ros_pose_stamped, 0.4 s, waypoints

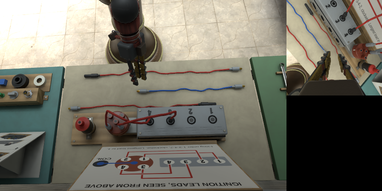R 719 -96 171, 36 -6 -93, 61 -74 28, 28. Camera 1055 -133 882, -34 4 -94, 31 95 -7
pose: {position: {x: 0.7194, y: -0.0962, z: 0.1707}, orientation: {x: 0.918, y: 0.349, z: 0.161, w: 0.093}}
gripper: {position: 0.0275}

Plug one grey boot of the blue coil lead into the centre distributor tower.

pose: {position: {x: 0.7182, y: -0.0772, z: 0.1016}, orientation: {x: 0.857, y: 0.513, z: 0.019, w: 0.048}}
